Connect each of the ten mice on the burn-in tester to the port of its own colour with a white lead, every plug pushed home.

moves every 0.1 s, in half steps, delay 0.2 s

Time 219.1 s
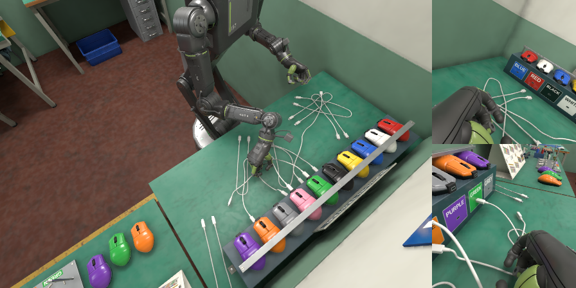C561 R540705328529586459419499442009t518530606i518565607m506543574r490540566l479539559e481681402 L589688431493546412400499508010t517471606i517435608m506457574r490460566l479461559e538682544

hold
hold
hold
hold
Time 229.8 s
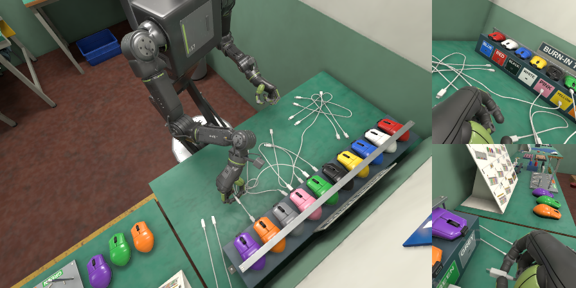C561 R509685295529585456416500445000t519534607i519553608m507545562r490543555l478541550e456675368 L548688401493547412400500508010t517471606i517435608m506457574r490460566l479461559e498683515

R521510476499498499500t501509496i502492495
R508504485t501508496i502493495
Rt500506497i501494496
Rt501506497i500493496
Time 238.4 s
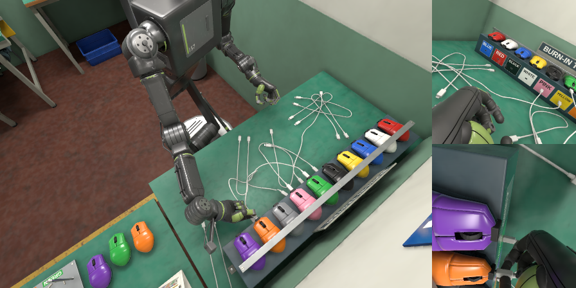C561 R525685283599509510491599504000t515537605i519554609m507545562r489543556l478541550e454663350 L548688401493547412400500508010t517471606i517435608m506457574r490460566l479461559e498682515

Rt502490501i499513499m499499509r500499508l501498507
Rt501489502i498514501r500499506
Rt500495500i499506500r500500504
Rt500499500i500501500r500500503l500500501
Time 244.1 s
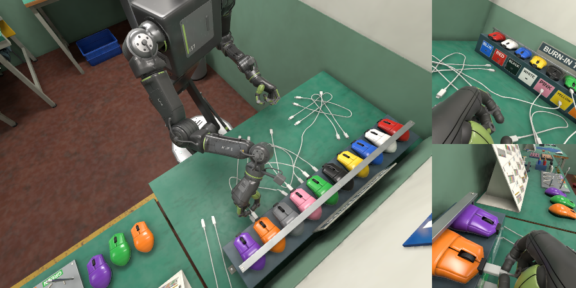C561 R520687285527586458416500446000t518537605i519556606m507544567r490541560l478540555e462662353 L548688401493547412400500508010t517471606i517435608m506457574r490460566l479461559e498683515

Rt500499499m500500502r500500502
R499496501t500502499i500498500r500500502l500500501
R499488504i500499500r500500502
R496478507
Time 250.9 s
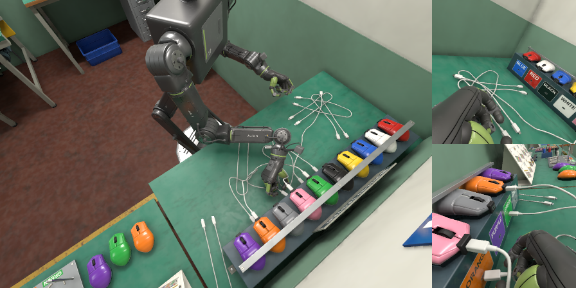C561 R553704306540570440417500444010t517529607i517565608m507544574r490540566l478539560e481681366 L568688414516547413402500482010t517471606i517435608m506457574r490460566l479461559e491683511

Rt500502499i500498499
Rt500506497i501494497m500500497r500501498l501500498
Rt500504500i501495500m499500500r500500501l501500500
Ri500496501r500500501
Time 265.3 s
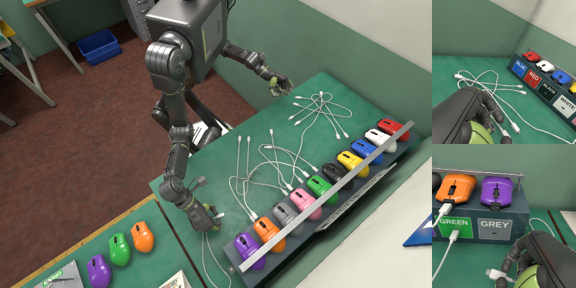C561 R491700283550586513526499403002t519533607i519556609m506545563r490543556l478542551e454686369 L568687414516547413402500482010t517471606i517435608m506457574r490460566l479461559e491682511

R509492511500566500500e530502559
R509492508500564500500e524498548
R509492508500564500500e529496537
R510492507500566500500e534494528
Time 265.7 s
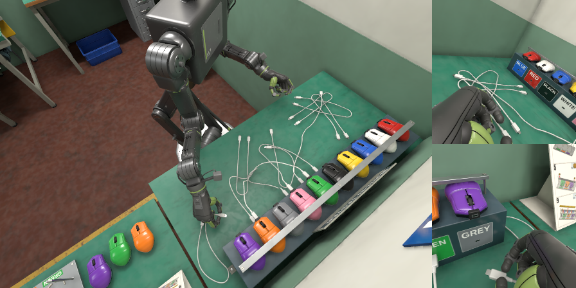C561 R493698284551585487476499403002t519533607i519556609m506545563r490543556l478542551e465687383 L568687414516547413402500482010t517471606i517435608m506457574r490460566l479461559e491683511

R510496504500566500500e535492512
R514498499500564500500e532492497
R520512483499550501500e520496475
R525526469497534500500t501512493i502487492e505500456
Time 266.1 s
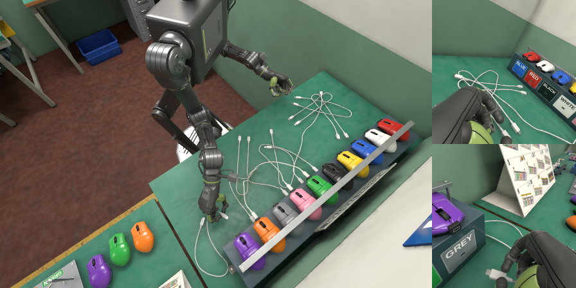C561 R495697284540585465433500425002t519533607i519556609m506545563r490543556l478542551e472686389 L568687414516547413402500482010t517471606i517435608m506457574r490460566l479461559e491683511

R522528469499518499500t500508495i501491494e489502455
R516522476500506500500t500506496i501493495e481504464
R506512487e485502478
hold
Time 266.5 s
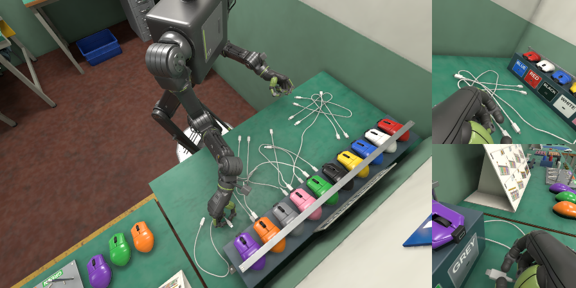C561 R500701279531584456419499441002t519533607i519556609m506545563r490543556l478542551e473685382 L568688414516547413402500482010t517471606i517435608m506457574r490460566l479461559e491683511

Ri501493496
hold
R500498500
R505494491506500500500e499498475
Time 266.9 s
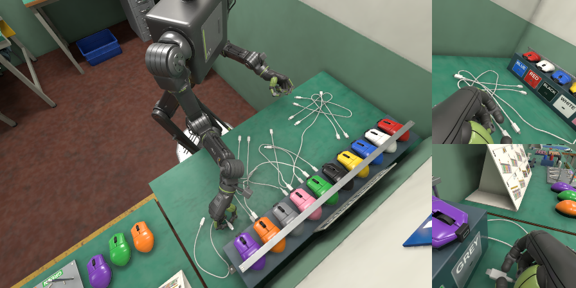C561 R501703277531584456419499442002t519533607i519557608m506545563r490543556l478542551e472686379 L568687414516547413402500482010t517471606i517435608m506457574r490460566l479461559e491682511

R512490481511502499500e499496450
R514492478e497494452
R512496481503500500500e495494466
R508498488e493496478
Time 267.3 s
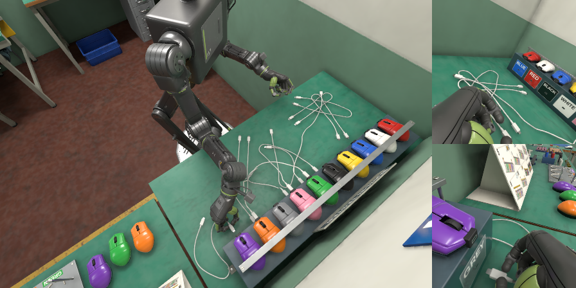C561 R502702275531586460418502442002t519533607i518557608m506545563r490543556l478542551e471685374 L568688414516547413402500482010t517471606i517435608m506457574r490460566l479461559e491683511

R505498494e492498482
R504498496e491498484
R504496493e491498484
Re494498489
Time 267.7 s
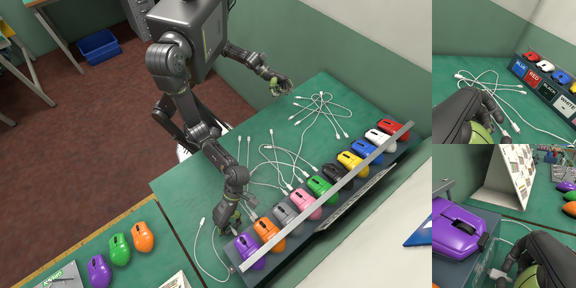C561 R504702272531586460418503442002t519533607i518557608m506545563r490543556l478542551e470684368 L568687414516547413402500482010t517471606i517435608m506457574r490460566l479461559e491683511

Rt501508496i502491495
Rt502509495i502490494
Rt502511494i503489493
R503498500t502515492i503485491r500500501
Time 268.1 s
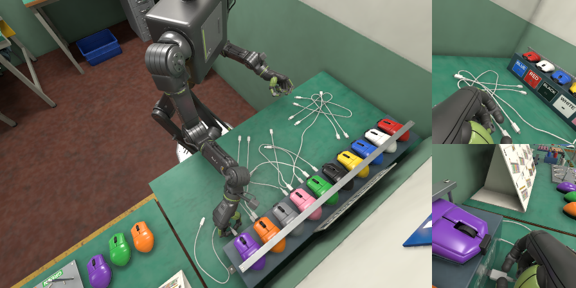C561 R504702271531586460418502442002t518533607i519557608m506545563r490543556l478542551e468684366 L568687414516547413402500482010t517471606i517435608m506457574r490460566l479461559e491682511

R503498500500504500500t503523485i503478483m500500501l500500501e501500496
R504500501499508499500t505529479i501474478e500498492
R507500498499512499500t506525482i504476480m500501500r500500499l501500500e499496483
R510498495500516500500t505522486i504479484m500501498r500501498l500501499e503492473
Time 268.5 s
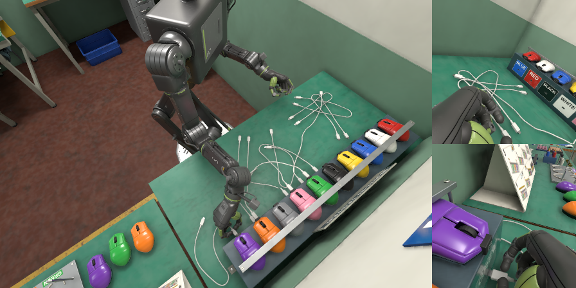C561 R505702271530586460417503444002t517534607i520556609m506545563r490543556l478542551e469684365 L568688414516547413402500482010t517471606i517435608m506457574r490460566l479461559e491683511

R512496489500516500500m500500499l500500499e510490471
R513496485499512499500t504525482i505477482e513488474
R512498487500508500500t505527479i506476480e507490477
R508500491t505530475i507475478r500500501e500494482
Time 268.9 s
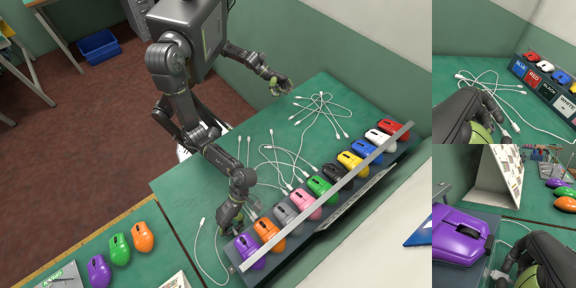C561 R506702271526586456412503453002t518533608i519556608m506545562r490544555l478542550e469683361 L568687414516547413402500482010t517471606i517435608m506457574r490460566l479461559e491683511

R501498496i506475480e494498492
R497498500500498500500t502531473i504481490
R497498503500498500500t501527477i499494507r500500499
R499498504t496498501i495518521m500500502r500499501l501500501
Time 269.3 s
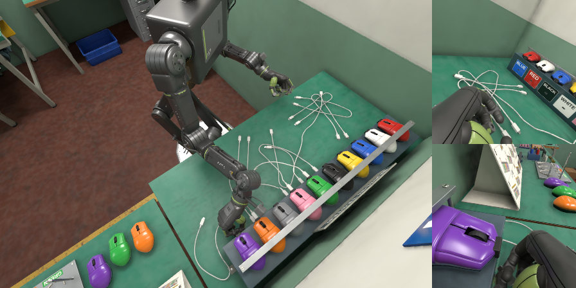C561 R507702269525586456411503455000t522542607i524534587m506545562r490544556l478542551e469682358 L568687414516547413402500482010t517471606i517435608m506457574r490460566l479461559e491683511

Rt497499500m500499506r500498504l501498504
Rt498500499m500499508r500497507l501498506
Rm500499507r500498507l501498506
Rm500500505r500499505l501499505
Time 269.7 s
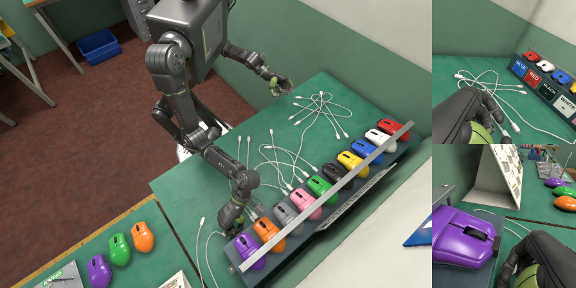C561 R507702269525586456411503455000t517541609i522538596m507544566r490542558l478541553e469682358 L568687414516547413402500482010t517471606i517435608m506457574r490460566l479461559e491682511

Rm500500504r500500503
Rr500500502
Ri498510508
Rt502498497i497514509
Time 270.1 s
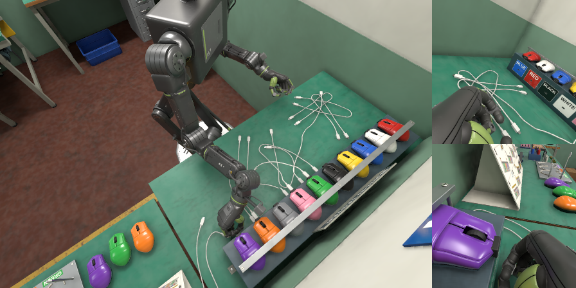C561 R507702269525586456411503455000t516540610i522541598m507544573r490541565l479539559e469682358 L568687414516547413402500482010t517471606i517435608m506457574r490460566l479461559e491682511

Rt502492497i496520510r500500501l500500501
Rt501490497i496521509
Rt501493498
Rt500495499
hold
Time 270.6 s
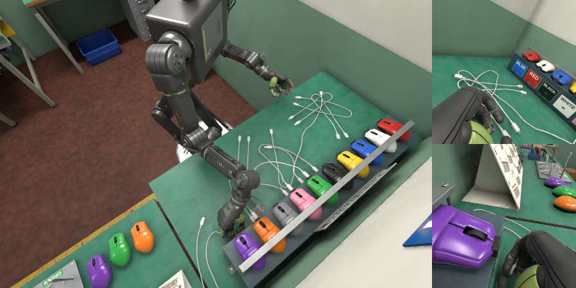C561 R507702269525586456411503455002t517534607i518559607m507544574r490540566l479539560e469682358 L568687414516547413402500482010t517471606i517435608m506457574r490460566l479461559e491682511

hold
R499494501
R496488504499500501500
R493480510
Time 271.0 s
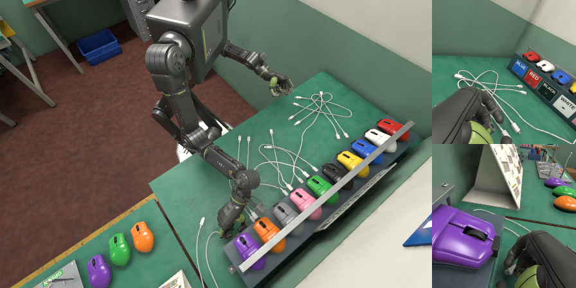C561 R507702269525586456411503455010t517529606i517565608m507544574r490541566l479539560e469682358 L568687414516547413402500482010t517471606i517435608m506457574r490460566l479461559e491682511

R484472524497500503500
R475466537499500504500
R467468549
R465472552
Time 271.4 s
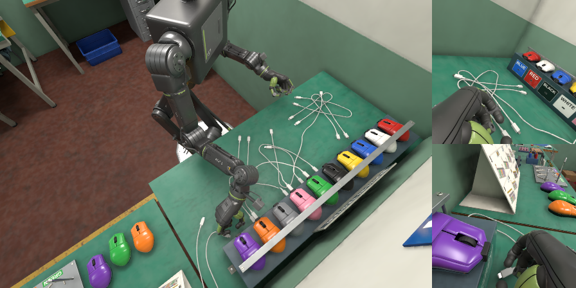C561 R504698273524586455411501455010t517529606i517565608m507544574r490541566l479539560e467682359 L568688414516547413402500482010t517471606i517435608m506457574r490460566l479461559e491682511

R468480544
R478486531
R489492515
hold
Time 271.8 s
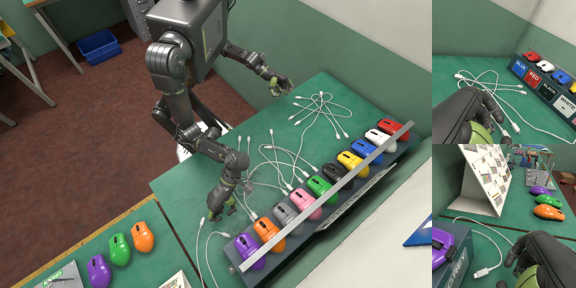C561 R497692283523586455411500455010t517529606i517565608m507544574r490541566l479539560e462685366 L568687414516547413402500482010t517471606i517435608m506457574r490460566l479461559e491682511

hold
hold
R497498495500488500500e476500494
R495500488500472500500
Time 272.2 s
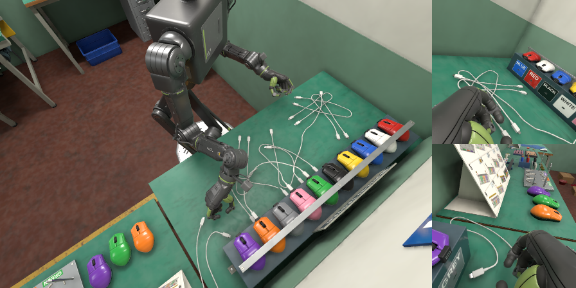C561 R497692284523586455411500455010t517529606i517565608m507544574r490541566l479539560e461685367 L568687414516547413402500482010t517471606i517435608m506457574r490460566l479461559e491682511

R490502481500458500500
R490502475500450500500
R490502472499446499500e418488483
R491504474499444499500
